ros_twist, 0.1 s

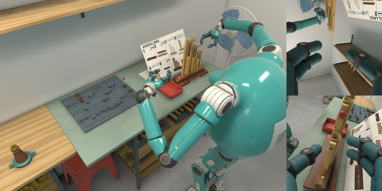R 496 -341 226, -11 93 -35, 94 21 26, 40, tips 0 -29 145, 12 28 147, -12 28 146. L 374 201 292, 38 -93 -1, 93 38 0, 40, tips 0 29 145, 12 -28 147, -12 -28 147. Base. Camera -304 874 961, 59 -46 -66, -63 -78 -2

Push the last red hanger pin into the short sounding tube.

right_twist: {linear: {x: 0.011, y: 0.013, z: 0.074}, angular: {x: -0.39, y: -0.43, z: 0.42}}
right_gripper: {position: 0.040}
right_thumb: {thumb_x: 0.000, thumb_y: 0.000, thumb_z: 0.000}
right_index: {index_x: 0.000, index_y: 0.000, index_z: 0.000}
right_middle: {middle_x: 0.000, middle_y: 0.000, middle_z: 0.000}
left_twist: {linear: {x: 0.000, y: 0.000, z: 0.000}, angular: {x: 0.00, y: 0.00, z: 0.00}}
left_gripper: {position: 0.041}
left_thumb: {thumb_x: 0.000, thumb_y: 0.000, thumb_z: 0.000}
left_index: {index_x: 0.000, index_y: 0.000, index_z: 0.000}
left_middle: {middle_x: 0.000, middle_y: 0.000, middle_z: 0.000}
cmd_vel: {linear: {x: 0.000, y: 0.000}, angular: {z: 0.00}}
